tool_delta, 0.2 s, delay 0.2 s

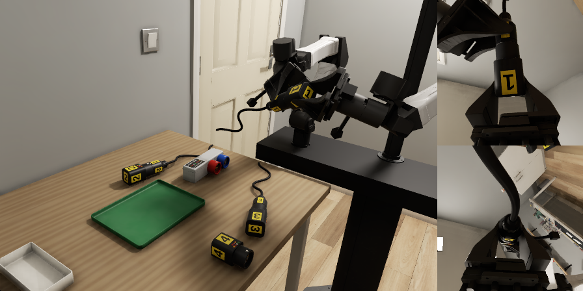R 175 283 919, -3 16 -99, 77 63 8, 40. L 216 235 851, -89 -27 36, -45 60 -66, 49. Camera 1385, 2 41 91, 100 -4 0

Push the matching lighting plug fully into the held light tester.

R502500499500501500490 L502501501500500500490
